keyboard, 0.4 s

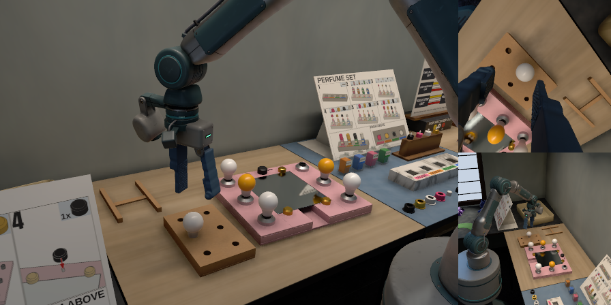R -82 372 687, 1 100 0, -87 1 50, 62. Base. Camera 514, 1 39 92, 100 -4 0

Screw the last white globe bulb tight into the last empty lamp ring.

> a1 f27 s2
